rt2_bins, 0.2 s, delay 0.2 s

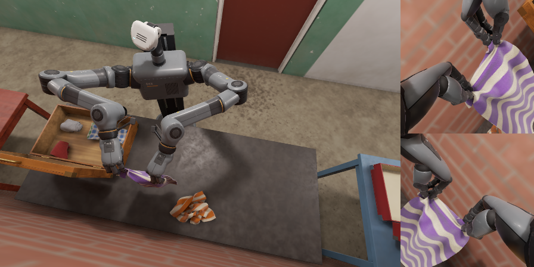R 600 -162 1258, 33 -8 -94, 94 9 32, 0, tips 18 40 123, 24 55 126, 6 53 125, -13 48 121. L 641 -30 1219, 31 -9 -94, -77 55 -31, 0, tips 15 -39 124, 24 -52 125, 6 -54 126, -13 -47 121. Base. Camera 797 108 1999, -39 7 -92, 12 99 3

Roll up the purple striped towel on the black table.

0 139 120 130 124 113 129 255 128 128 128 128 128 128 128 128 128 128 128 128 139 120 130 125 112 128 255 128 128 128 128 128 128 128 128 128 128 128 128 128 128 128
